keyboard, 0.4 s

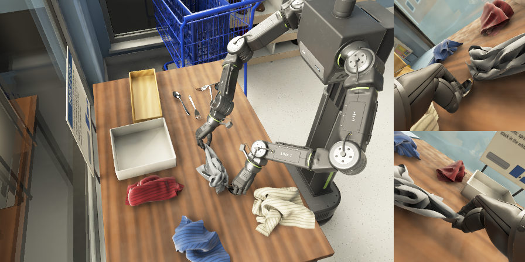R 1 1071 881, 6 97 -23, -94 -2 -33, 0, tips 13 32 105, 18 43 106, 3 39 106, -11 38 102, -23 40 92. L 118 1092 682, -13 99 -1, 64 9 76, 0, tips 17 -37 67, 15 -38 104, 5 -36 62, -9 -34 55, -19 -33 50. Base. Camera 1906, -2 74 68, 100 3 0

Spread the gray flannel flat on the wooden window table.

R> a13 r7 w22 k3 l1 L> index -1 -2 0
